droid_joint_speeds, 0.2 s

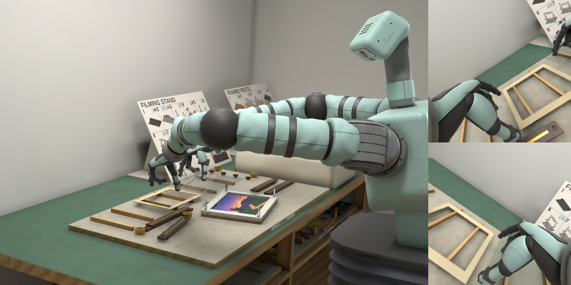R joints 96 37 -81 70 81 -61 89, 687 -35 78, -1 25 -97, 100 -5 -2, 45, tips 13 -2 105, 17 81 106, 5 29 79. L joints 97 59 -87 89 83 -56 88, 659 161 96, 1 -25 -97, -100 -9 2, 44, tips 13 2 104, 18 -81 105, 4 -29 78. Torso joints 177. Base. Camera -258 1502 560, 48 -85 -20, -86 -50 4

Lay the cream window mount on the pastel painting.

[-0.02, -0.11, -0.17, -0.16, -0.09, 0.23, 0.00, 0.45, 0.000, 0.000, 0.000, 0.000, 0.000, 0.000, 0.000, 0.000, 0.000, -0.18, -0.32, 0.06, -0.81, 0.23, 0.33, -0.86, 0.45, 0.000, 0.000, 0.000, 0.000, 0.000, 0.000, 0.000, 0.000, 0.000, -0.007, 0.000, 0.000, 0.00]
